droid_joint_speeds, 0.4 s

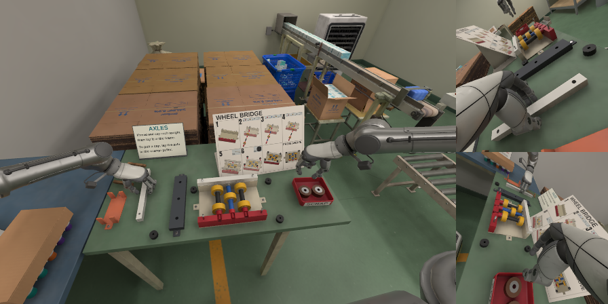R joints 62 97 -84 126 101 -27 -24, 500 -374 152, 0 0 -100, 56 83 0, 19, tips 15 26 134, 16 76 135, 7 47 80, -10 43 71. L joints 60 57 -77 85 117 -49 -67, 631 254 22, 0 0 -100, -2 100 0, 34, tips 14 -25 134, 25 -76 136, 7 -76 135, -11 -43 72. Torso joints 801. Base. Camera 137 -16 664, 71 -13 -69, -18 -98 0

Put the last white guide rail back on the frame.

[0.00, 0.00, 0.00, 0.00, 0.00, 0.00, 0.00, 0.82, 0.000, 0.000, 0.000, 0.000, 0.000, 0.000, 0.000, 0.000, 0.000, 0.000, 0.000, 0.000, 0.00, 0.00, 0.00, 0.00, 0.00, 0.00, 0.00, 0.76, 0.002, -0.010, 0.002, 0.000, 0.011, 0.000, -0.002, 0.013, 0.000, 0.000, 0.000, 0.000, 0.000, 0.000, 0.000, 0.000]
